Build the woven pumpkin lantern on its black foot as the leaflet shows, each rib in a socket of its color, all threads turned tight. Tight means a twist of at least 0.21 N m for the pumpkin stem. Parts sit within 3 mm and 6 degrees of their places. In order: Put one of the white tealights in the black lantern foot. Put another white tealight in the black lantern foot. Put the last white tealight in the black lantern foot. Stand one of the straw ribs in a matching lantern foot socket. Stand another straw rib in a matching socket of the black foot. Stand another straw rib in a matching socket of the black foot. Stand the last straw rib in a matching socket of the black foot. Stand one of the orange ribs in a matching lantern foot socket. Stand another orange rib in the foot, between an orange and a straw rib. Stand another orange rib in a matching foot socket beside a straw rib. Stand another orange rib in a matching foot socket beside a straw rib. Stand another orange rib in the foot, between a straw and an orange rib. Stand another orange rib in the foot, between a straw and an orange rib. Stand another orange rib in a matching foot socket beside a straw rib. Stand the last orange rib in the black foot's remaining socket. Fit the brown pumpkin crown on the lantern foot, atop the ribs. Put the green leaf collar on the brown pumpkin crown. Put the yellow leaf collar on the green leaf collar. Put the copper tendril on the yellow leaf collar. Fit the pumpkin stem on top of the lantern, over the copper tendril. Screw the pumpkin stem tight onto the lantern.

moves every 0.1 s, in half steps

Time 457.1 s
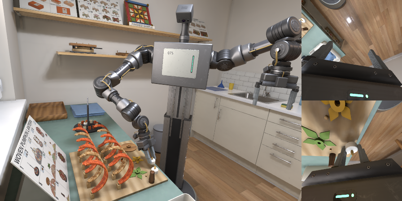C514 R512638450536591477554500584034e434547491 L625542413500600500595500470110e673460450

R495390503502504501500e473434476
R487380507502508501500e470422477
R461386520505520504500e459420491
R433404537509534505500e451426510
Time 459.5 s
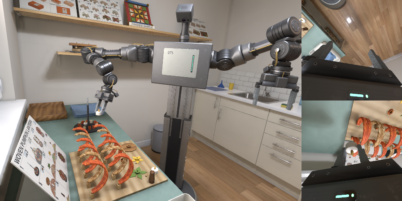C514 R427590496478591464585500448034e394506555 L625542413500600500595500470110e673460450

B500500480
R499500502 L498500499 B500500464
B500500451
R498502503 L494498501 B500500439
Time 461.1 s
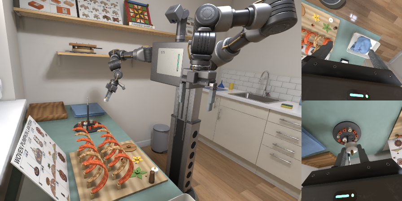C514 R419590573462591481545500411034e423506641 L543542397500600500565500424110e602460403

hold
L501500498
L500500500
hold
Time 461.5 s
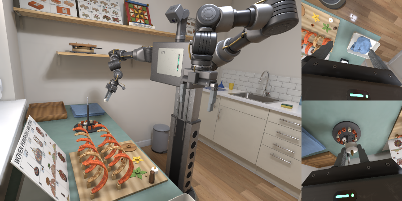C514 R419591573462591481545500411034e422507640 L543542397500600500565500424110e603460403

hold
hold
R487514500
R474530500
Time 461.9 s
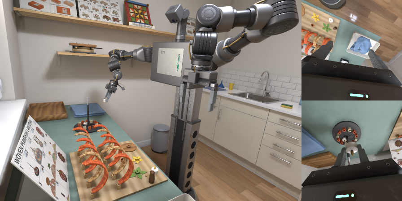C514 R417592572462591481545500410034e422507640 L544542397500600500565500424110e603460403

R458548502498498499500
R446558504
R438564505
R439566503497498500500
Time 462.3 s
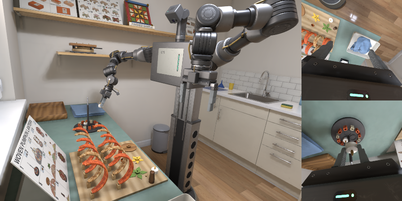C514 R406604573463591480545499411034e424509643 L543542397500600500565500424110e603460403

R442568503
R448568502
R463568502
R480566502500498500500
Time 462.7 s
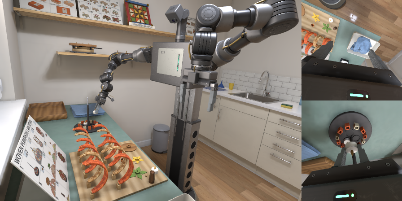C514 R397618573463591479546499411034e423515639 L543542397500600500565500424110e603460403

R493558502
R500548500e492520481
R501528498
hold
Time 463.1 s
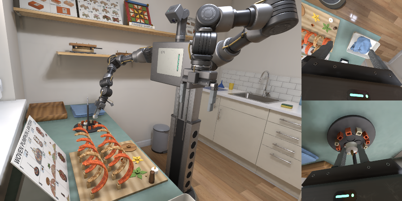C514 R396627573463591479547499412034e422519635 L543542397500600500565500424110e603460403

hold
R502498501
R499500502
R491512495
R480526490499500502500
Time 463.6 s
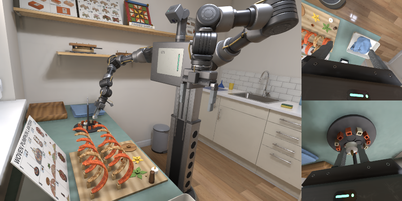C514 R395628573463591479547499412034e421520635 L544542397500600500565500424110e603460403

R475540486
R474546487
R483542492
R492530497
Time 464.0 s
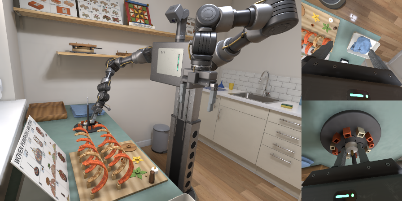C514 R391636570463590479547498412034e420526629 L543542397500600500565500424110e603460403

R498520499
R498512499
hold
hold
hold
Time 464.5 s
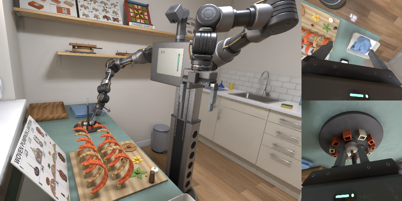C514 R390639570463590479547499412034e420528628 L543542397500600500565500424110e603460403

R502508501
R502516501
R502520501
R500518500
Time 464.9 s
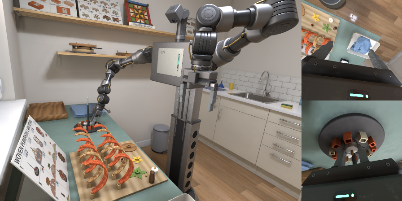C514 R391641570463590479547499412034e420529627 L544542397500600500565500424110e603460403

R500512500
R500504500500502500500
hold
hold
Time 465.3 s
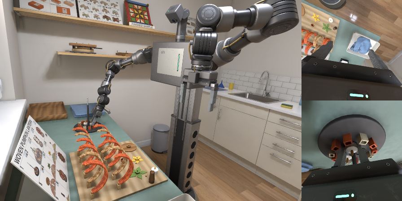C514 R391643570462590479546499411034e420530626 L544542397500600500565500424110e603460403

R500502500498500499510
R500502500498500499508
hold
hold
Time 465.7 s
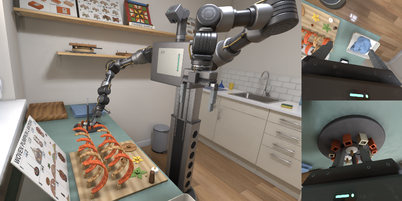C514 R391643570463590478546498411042e420530626 L544542397500600500565500424110e603460403

R499498502
R499480502
R500452503e496466518
R511422506
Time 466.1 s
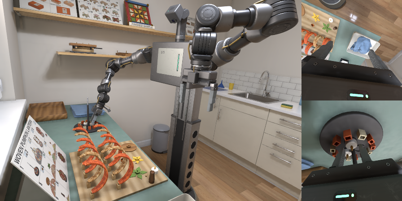C514 R391637571463590479546498411042e420527628 L543542397500600500565500424110e603460403

R526402505503496500500
R553404488507482498500
R576418461514466495507
R589450425519448492500
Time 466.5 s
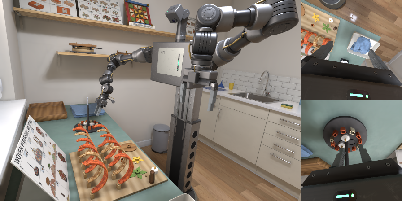C514 R401620568466592479556501417042e421517635 L544542397500600500565500424110e603460403

R589476399522436492500e455510411
R589492387520430490500e449516381
R588494384519428489500
R590494385516426490500
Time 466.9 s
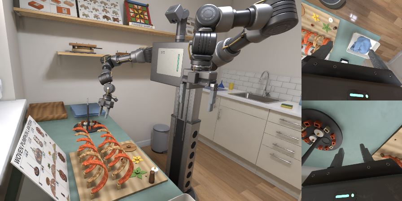C514 R419617547482596479588506452049e412520614 L543542397500600500565500424110e603460403

R592492386511424489500
R593492388509424489500e482508361
R590492388506426489500e492504361
R589492387501428488500e502504367
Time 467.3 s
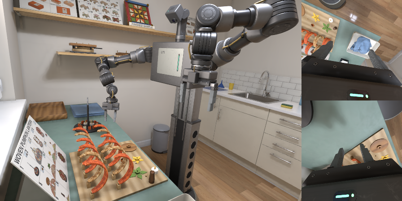C514 R440615522502598481599500510049e409522586 L543542397500600500565500424110e603460403

R592492386498426486500
R590490388494426488500
R590490388491426488500
R590490388487428487500e533502386
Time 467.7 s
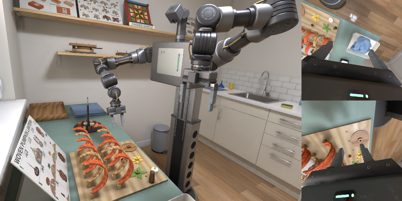C514 R459613499520596483581493559049e413524561 L543542397500600500565500424110e603460403

R590490388484428488500
R585490394481434488500
R578490404481440488500
R561492426485452490500
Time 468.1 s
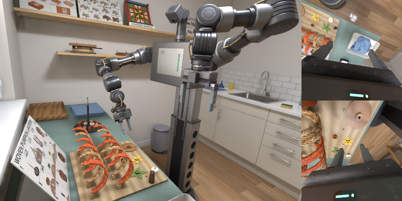C514 R476612478536592485545497589049e422525540 L544542397500600500565500424110e603460403

R542494449488466493500
R521496473492484497500
R506498492496496499500
hold
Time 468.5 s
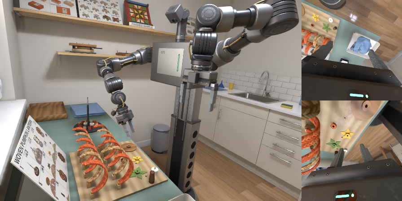C514 R480611473540591485535500594049e426525534 L543542397500600500565500424110e603460403

R499500502
R500500500500500500500 B500500501
B500500508
B500500522
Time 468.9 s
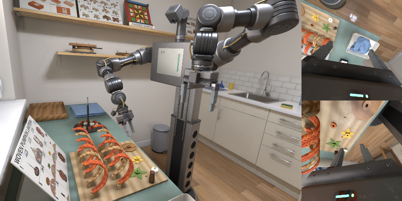C514 R481611472540591485534500594049e426525533 L545542397500600500566500425110e604460403

L503500500 B500500539
R504500498 L506500499 B500500554
L508500499 B500500565
B500500572
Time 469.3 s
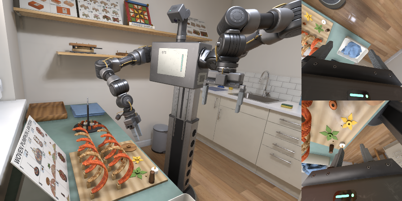C514 R492611463542590491521500598049e430525515 L566542397500600500575500434110e624460411

B500500573
B500500572
B500500568
B500500558
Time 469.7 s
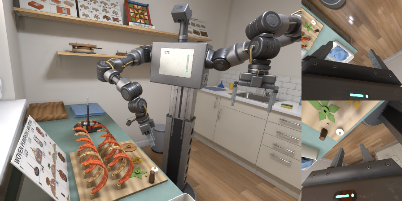C514 R513611451542591500499500600049e439525490 L600542403500600500588500453110e651460428

B500500544
L497500500 B500500530
hold
R494500501 L493498499
